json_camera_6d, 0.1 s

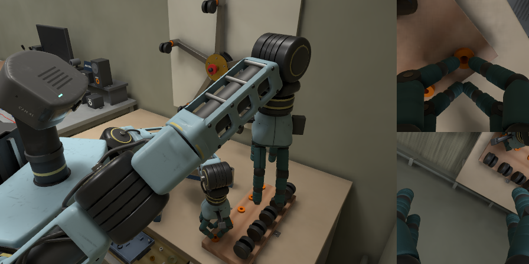R 128 81 526, 1 89 46, 14 -46 88, 112, tips 19 -66 131, 19 66 131, -19 66 131, -19 -66 131. L 51 304 861, 0 85 53, -99 8 -13, 9, tips 19 14 129, 19 -11 129, -19 -6 130, -19 6 130. Base. Camera 715, -1 -89 -46
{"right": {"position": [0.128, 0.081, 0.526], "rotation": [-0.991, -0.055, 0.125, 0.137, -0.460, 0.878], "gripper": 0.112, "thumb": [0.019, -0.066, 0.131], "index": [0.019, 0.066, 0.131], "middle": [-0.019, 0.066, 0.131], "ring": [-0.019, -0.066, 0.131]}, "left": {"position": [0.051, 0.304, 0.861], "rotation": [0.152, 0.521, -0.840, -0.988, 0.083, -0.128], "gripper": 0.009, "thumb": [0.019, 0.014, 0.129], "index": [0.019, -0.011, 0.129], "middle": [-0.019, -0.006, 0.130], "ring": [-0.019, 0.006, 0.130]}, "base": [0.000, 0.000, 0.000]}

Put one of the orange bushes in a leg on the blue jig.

{"right": {"position": [0.128, 0.081, 0.526], "rotation": [-0.991, -0.055, 0.125, 0.137, -0.460, 0.877], "gripper": 0.112, "thumb": [0.019, -0.066, 0.131], "index": [0.019, 0.066, 0.131], "middle": [-0.019, 0.066, 0.131], "ring": [-0.019, -0.066, 0.131]}, "left": {"position": [0.051, 0.304, 0.861], "rotation": [0.152, 0.522, -0.839, -0.988, 0.083, -0.128], "gripper": 0.000, "thumb": [0.019, 0.007, 0.127], "index": [0.019, 0.000, 0.125], "middle": [-0.019, 0.009, 0.123], "ring": [-0.019, -0.008, 0.124]}, "base": [0.000, 0.000, 0.000]}
